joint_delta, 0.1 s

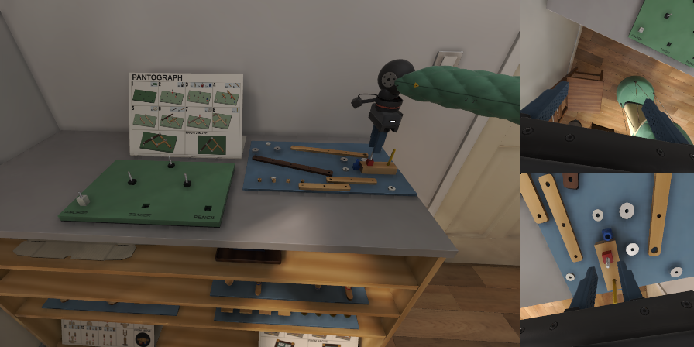R joints 105 62 -102 98 -83 90 -45, 784 -446 101, 0 0 -100, 99 -17 0, 31. L joints 169 67 -134 101 121 -116 30, 548 542 485, 0 0 -100, 0 -100 0, 110. Torso joints 538. Base. Head -6 34. Camera 147 -9 465, 82 -9 -57, -11 -99 0

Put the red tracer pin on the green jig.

R490501498502494490501500 B500500500
